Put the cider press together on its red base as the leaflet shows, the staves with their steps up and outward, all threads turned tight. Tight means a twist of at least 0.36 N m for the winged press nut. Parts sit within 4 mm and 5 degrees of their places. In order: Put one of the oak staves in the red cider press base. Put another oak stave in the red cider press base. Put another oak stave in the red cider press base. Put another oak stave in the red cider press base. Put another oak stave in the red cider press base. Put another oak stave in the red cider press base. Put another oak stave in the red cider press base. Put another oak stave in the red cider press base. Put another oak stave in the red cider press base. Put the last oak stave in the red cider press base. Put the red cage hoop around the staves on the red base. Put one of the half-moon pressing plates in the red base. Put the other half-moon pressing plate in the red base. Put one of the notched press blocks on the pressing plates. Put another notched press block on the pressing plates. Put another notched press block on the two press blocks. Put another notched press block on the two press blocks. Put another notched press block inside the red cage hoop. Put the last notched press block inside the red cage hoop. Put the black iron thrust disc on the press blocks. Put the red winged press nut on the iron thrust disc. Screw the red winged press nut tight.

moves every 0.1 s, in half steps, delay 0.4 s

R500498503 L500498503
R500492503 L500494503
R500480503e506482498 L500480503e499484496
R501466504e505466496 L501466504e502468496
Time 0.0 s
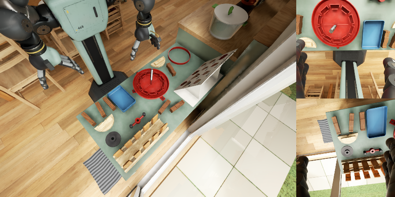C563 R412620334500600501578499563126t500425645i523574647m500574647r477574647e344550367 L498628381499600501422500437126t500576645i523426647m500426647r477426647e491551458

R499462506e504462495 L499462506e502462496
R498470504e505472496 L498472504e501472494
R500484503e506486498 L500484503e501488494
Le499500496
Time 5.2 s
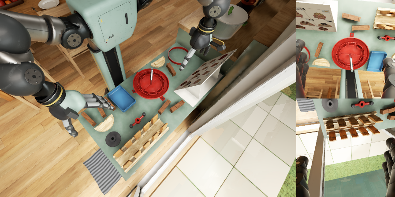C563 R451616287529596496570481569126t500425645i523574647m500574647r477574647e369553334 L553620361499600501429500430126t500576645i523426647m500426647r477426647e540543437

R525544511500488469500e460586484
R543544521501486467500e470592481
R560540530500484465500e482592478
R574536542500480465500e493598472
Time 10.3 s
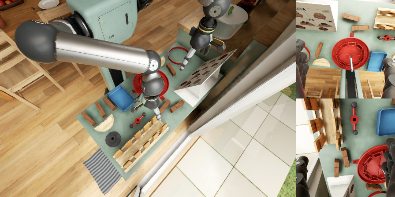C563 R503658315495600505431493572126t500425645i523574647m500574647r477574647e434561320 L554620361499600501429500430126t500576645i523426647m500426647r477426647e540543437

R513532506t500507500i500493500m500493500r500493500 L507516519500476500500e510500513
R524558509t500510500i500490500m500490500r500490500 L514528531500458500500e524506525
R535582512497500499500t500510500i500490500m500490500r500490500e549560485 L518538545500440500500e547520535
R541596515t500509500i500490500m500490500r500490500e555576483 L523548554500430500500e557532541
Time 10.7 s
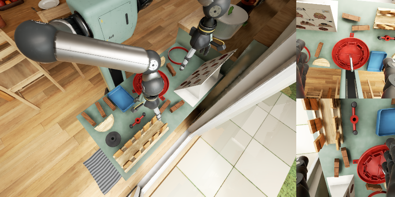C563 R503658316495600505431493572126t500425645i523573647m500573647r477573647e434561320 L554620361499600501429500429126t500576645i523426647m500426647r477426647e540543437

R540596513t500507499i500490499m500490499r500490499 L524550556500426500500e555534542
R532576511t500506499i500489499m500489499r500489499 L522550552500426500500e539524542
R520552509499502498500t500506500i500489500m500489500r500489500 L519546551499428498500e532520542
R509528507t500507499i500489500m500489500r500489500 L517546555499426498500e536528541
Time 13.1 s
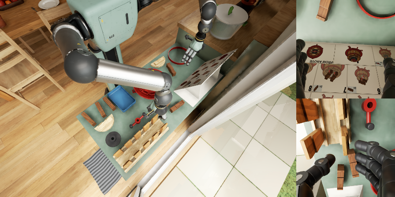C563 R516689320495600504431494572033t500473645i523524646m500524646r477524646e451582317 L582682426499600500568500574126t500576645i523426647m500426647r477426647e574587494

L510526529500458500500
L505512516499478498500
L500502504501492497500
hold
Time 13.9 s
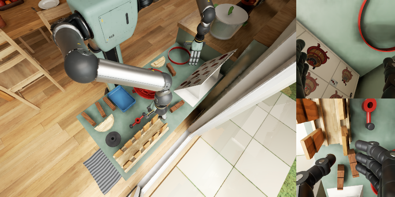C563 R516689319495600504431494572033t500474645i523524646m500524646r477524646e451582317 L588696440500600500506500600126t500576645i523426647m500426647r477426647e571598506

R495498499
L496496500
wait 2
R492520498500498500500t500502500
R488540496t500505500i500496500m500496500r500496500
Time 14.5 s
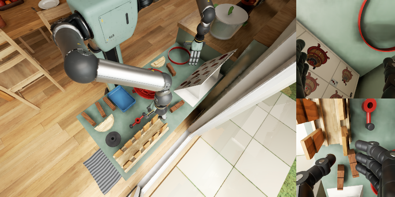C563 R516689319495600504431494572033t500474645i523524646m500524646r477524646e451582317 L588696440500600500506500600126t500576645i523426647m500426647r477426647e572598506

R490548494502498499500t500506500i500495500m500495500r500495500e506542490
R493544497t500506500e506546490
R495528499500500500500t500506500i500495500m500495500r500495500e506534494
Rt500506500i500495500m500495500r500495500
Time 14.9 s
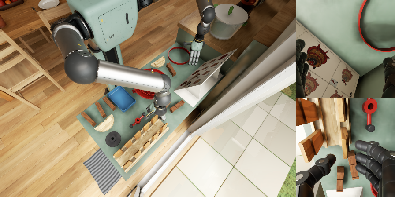C563 R515692319495600504430493571032t500475645i523524646m500524646r477524646e451583317 L588695440500600500506500600126t500576645i523426647m500426647r477426647e571598506

Rt500506500i500495500m500495500r500495500
Rt500506500i500495500m500495500r500495500
Rt500506500i500495500m500495500r500495500
Rt500506500i500495500m500495500r500495500
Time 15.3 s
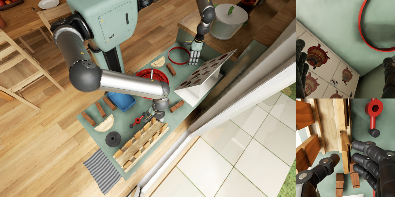C563 R514700318495600505430493571019t500481645i523518646m500518646r477518646e451590314 L588695439500600500506500600126t500576645i523426647m500426647r477426647e571598506

Rt500501499i500498500m500499500r500498500
Rt500504498i500499499m500499499r500499499
Rt500508496i500497498m500497498r500498498
Rt500511495i500496498m500496498r500496498
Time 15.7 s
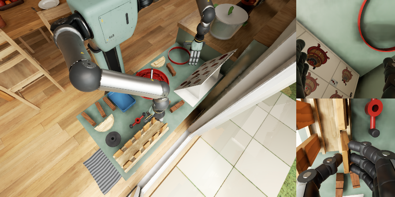C563 R514699318495600505430493571008t500487646i523513647m500513647r477513647e451591314 L588695440500600500506500600126t500576645i523426647m500426647r477426647e571598506

R498494501t500510496
R498476501
R497454507500504500500t500508497
R501440537497522499500
R507438570496544498500
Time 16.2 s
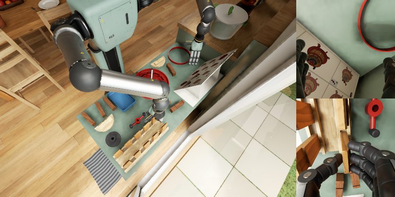C563 R514699318495600505430493571007t500488645i523513646m500513646r477513646e451591314 L588695440500600500506500600126t500576645i523426647m500426647r477426647e571598506

R512446595495560496500
R514458606495570496500e521490515
R514464610495572496500e532490523
R515464612496572493500e538476533
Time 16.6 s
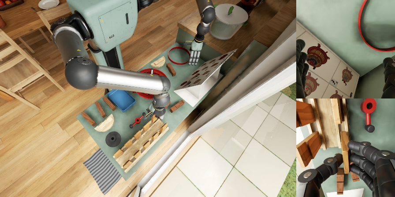C563 R514691322496600505435494576007t500488645i523513646m500513646r477513646e450586315 L588695440500600500506500600126t500576645i523426647m500426647r477426647e571598506

R516464612498574492500e541474538
R514466613500574493500e547472547
R514472613502574492500e549474555
R513476611501574490500e554482559
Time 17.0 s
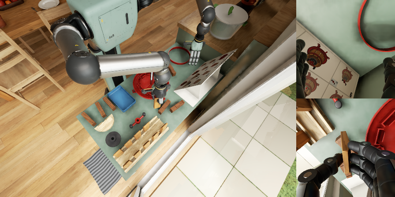C563 R518681344500600501479499598007t500488645i523513646m500513646r477513646e453583318 L588695440500600500506500600126t500576645i523426647m500426647r477426647e571598506

R514482610501574490500e554480568
R514490610504572491500e557488573
R513502608506570490500e555494577
R511514601504566488500e553500580
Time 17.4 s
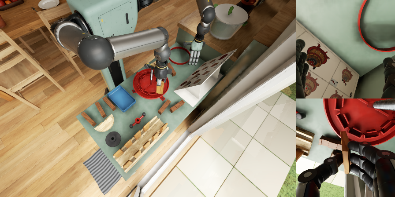C563 R522674368506600497534501594007t500488645i523513646m500513646r477513646e463576328 L588695440500600500506500600126t500576645i523426647m500426647r477426647e572598506

R507526566502542492500e538512556
R501534530502520496500e524522525
R499524505
hold
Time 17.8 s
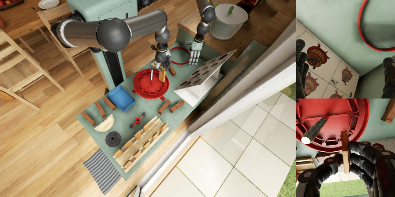C563 R526673393510599494578496563007t500488645i523513646m500513646r477513646e475573344 L588695440500600500506500600126t500576645i523426647m500426647r477426647e572598506

hold
hold
R497498502
R496502500
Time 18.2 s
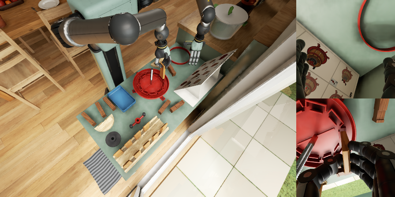C563 R527679402512599492589493545007t500488645i523513646m500513646r477513646e481576351 L588695440500600500506500600126t500576645i523426647m500426647r477426647e572597506

R493508500500502500500
R493510500
R496510500
R497508502
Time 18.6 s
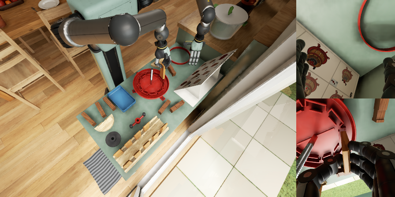C563 R527679402512599493589492545007t500488645i523513646m500513646r477513646e481576351 L588695440500600500506500600126t500576645i523426647m500426647r477426647e572598506

R495506503
R497504502502500499500
R497502499503500501500
R498502497504500502500
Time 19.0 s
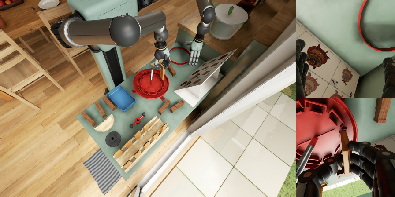C563 R526681402512599493589492544007t500488645i523513646m500513646r477513646e481578351 L588695440500600500506500600126t500576645i523426647m500426647r477426647e572598506

R499502494507500503500
R500500493507500503500
R500500493507500503500
R500502493507500503500
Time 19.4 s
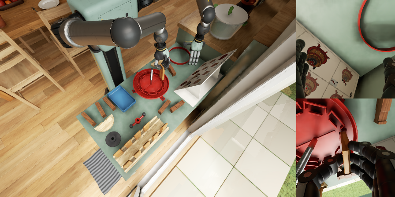C563 R526682402512599493589492544007t500488645i523513646m500513646r477513646e481579351 L588695440500600500506500600126t500576645i523426647m500426647r477426647e572598506

R500502493507500503500
R500504493505500501500
R500506493505500501500
R500508496
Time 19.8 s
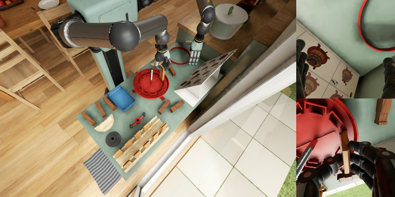C563 R527683401509600498590492544007t500488645i523513646m500513646r477513646e480580348 L588695440500600500506500600126t500576645i523426647m500426647r477426647e572598506

R498508497503500501500
R499508498
R499508498
R497510499
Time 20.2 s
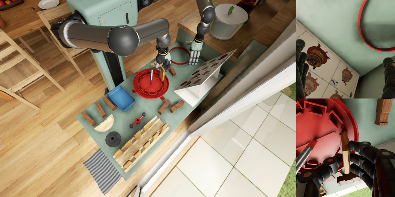C563 R527684399508600502590492544007t500488645i523513646m500513646r477513646e479582344 L588695440500600500506500600126t500576645i523426647m500426647r477426647e572598506

R496510500
hold
R497498499
hold
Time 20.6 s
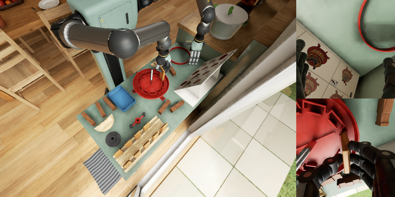C563 R528686399507600504590492544007t500488645i523513646m500513646r477513646e480584344 L588695440500600500506500600126t500576645i523426647m500426647r477426647e572598506

hold
hold
R496498500
hold
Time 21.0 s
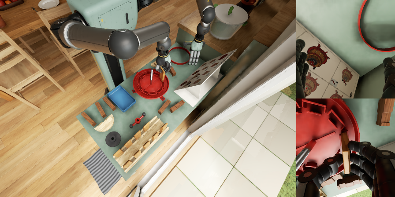C563 R528687399507600504590492544007t500488645i523513646m500513646r477513646e480584344 L588695440500600500506500600126t500576645i523426647m500426647r477426647e572598506

Rt500504498i500497499m500497499r500498499
R498498501t500501500i500499500m500499500r500499500
R498496501t500499500i500501500m500501500r500501500
hold
Rt500499500i500501500m500501500r500501500
Ri500501500m500502500r500502500
R496488500t500495500i500504500m500505500r500505500
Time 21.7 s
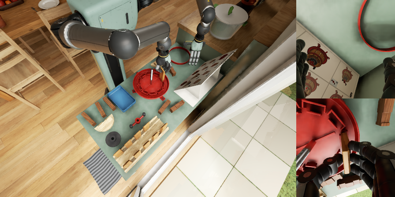C563 R528687399507600504590492544008t500487645i523513647m500513647r477513646e480584344 L588695440500600500506500600126t500576645i523426647m500426647r477426647e572598506

R496464500t500491500i500508500m500508500r500508500
R498448480498490501500t500489500i500510500m500509500r500509500
R497444441498468501500i500507500m500506500r500506500
R499458405498450501500i500503500
R498478380497438502500e450468460
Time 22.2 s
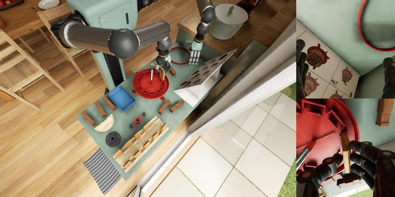C563 R528686399507600504590492544013t500485645i523515647m500516647r477516647e479584344 L588695440500600500506500600126t500576645i523426647m500426647r477426647e572598506

R496496372497432502500e453474465
R492502374497430502500
R483506375497430502500
R474510374497428502500
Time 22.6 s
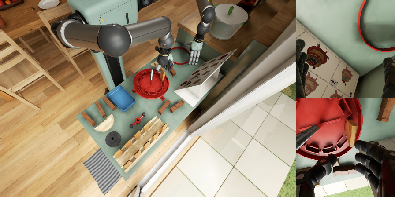C563 R528676387506600504578493562031t500476645i523524647m500524647r477524647e472576338 L588695440500600500506500600126t500576645i523426647m500426647r477426647e572598506

R464516377498428501500e462488476
R457520381498430501500e463498473
R447524385499428503500e457526456
R440530387501430502500e450546444
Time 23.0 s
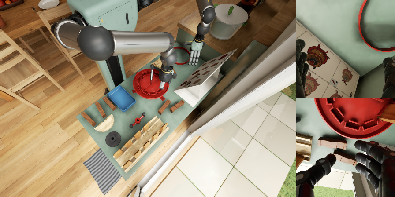C563 R527676359502600504537495593032t500475645i523524647m500524647r477524647e461572329 L588695440500600500506500600126t500576645i523426647m500426647r477426647e572598506

R435534395501432502500e450548448
R431534397501434502500e448552452
R438530411500442500500e458544465
R452522435500456500500e471530478
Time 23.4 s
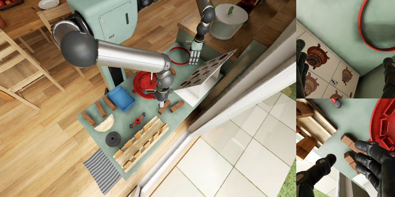C563 R518680333499600504484495599032t500475645i523524647m500524647r477524647e451572321 L588695440500600500506500600126t500576645i523426647m500426647r477426647e572598506

R469512460500472500500e486522488
R488504484e497512495
R496500498498498501500e504506500
Re508502502
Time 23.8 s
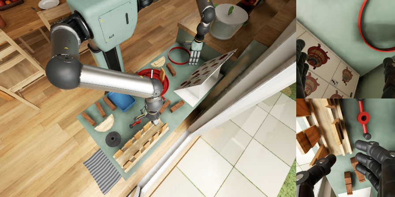C563 R504688311496600505440493580032t500475645i523524647m500524647r477524647e439582311 L587695439500600500506500600126t500576645i523426647m500426647r477426647e572598506

hold
R498506501t500504500i500497500m500497500r500497500
R498526504500498500500t500506500i500495500m500495500r500495500
R498540504t500506500i500495500m500495500r500495500
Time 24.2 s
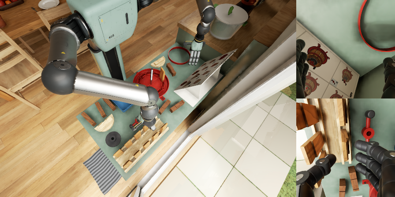C563 R501690305495600505431493572032t500475645i523524647m500524647r477524647e437585309 L588695440500600500506500600126t500576645i523426647m500426647r477426647e571598506

R498544501t500506500i500495500m500495500r500495500
R498532501t500506500i500495500m500495500r500495500
R497514499t500506500i500495500m500495500r500495500
Rt500506500i500495500m500495500r500495500
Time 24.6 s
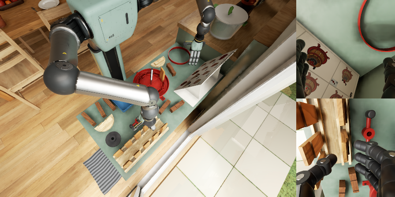C563 R501694306494600505430493571025t500478645i523521647m500521647r477521647e438588309 L588695440500600500506500600126t500576645i523426647m500426647r477426647e572598506

R497498502t500506500i500495500m500495500r500495500
Rt500506500i500495500m500495500r500495500
Rt500501500i500499500m500495500r500495500
Rt500504498i500498499m500499499r500499499
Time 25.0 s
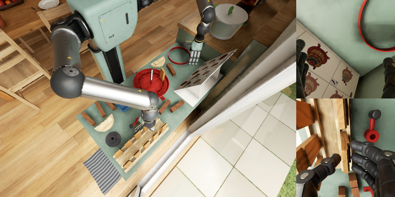C563 R501699306494600505430493571015t500484645i523516647m500516647r477516647e439591308 L588695440500600500506500600126t500576645i523426647m500426647r477426647e572598506

Rt500508496i500497498m500498498r500498498
Rt500511495i500495498m500497498r500497498
Rm500496498
Rr500495498
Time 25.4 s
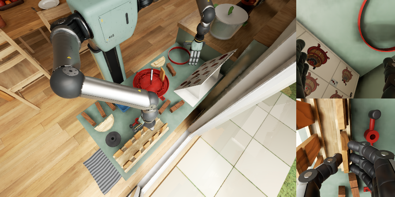C563 R501699306495600505430493571008t500487646i523513647m500512647r477512647e439591308 L588695440500600500506500600126t500576645i523426647m500426647r477426647e571598506

R498488501m500495498
R498464501
R492442519501504497500
R484428551501514497500
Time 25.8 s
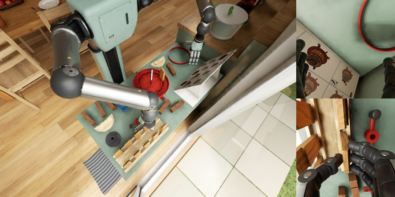C563 R501699306495600505430493571007t500488645i523512647m500513646r477513647e439591308 L588695440500600500506500600126t500576645i523426647m500426647r477426647e572598506

R478428583499522498500e469460502
R475436603498528497500e473462505
R474440613500530496500e477472504
R473444614501530497500e487478505
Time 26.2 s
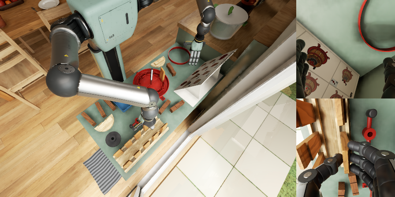C563 R501693307495600505431493572007t500488645i523512647m500513646r477512646e436587308 L588696440500600500506500600126t500576645i523426647m500426647r477426647e572598506

R473446614501530497500e498476508
R473444614501532497500e505470513
R473444614502530496500e513468518
R474444616502530496500e521466523
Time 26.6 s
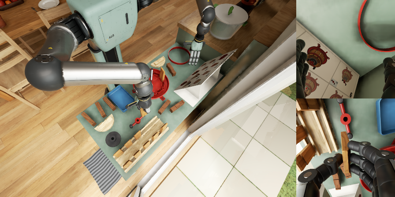C563 R496678328499600504446496584007t500488645i523512647m500513646r477512646e429579309 L587695440500600500506500600126t500576645i523426647m500426647r477426647e571598506

R474444616503532498500e528462528
R474446616503530498500e533458536
R480450619502532496500e546456545
R492462623504538495500e565460554
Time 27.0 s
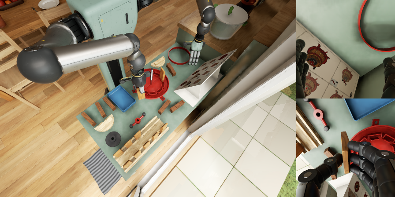C563 R490666353503600503467498594007t500488645i523512647m500513646r477512646e429572312 L588695440500600500506500600126t500576645i523426647m500426647r477426647e572598506

R513482620504540495500e586470565
R541510611506542494500e604492573
R565536594506544494500e610514574
R580556568507540496500e602534565
